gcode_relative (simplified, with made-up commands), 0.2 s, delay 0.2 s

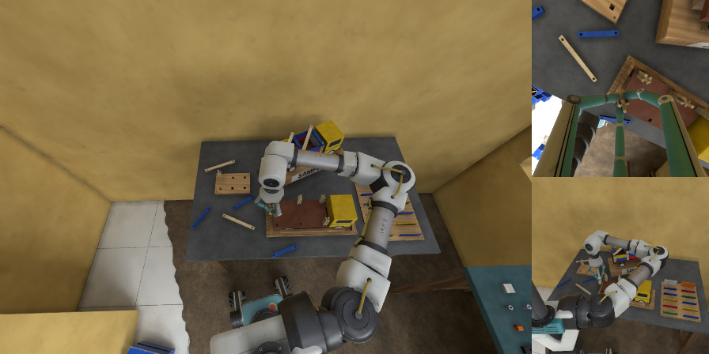R 433 -130 949, 1 0 -100, -23 -97 0, 9, tips 0 -7 197, 11 5 199, -11 5 199. Base. Camera 107 -24 1810, 48 -13 -87, -26 -97 0

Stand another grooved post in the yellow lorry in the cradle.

G91 G1 X-20.8 Y-35.4 Z-3.3 A0.0 B0.0 C0.0 S0.0
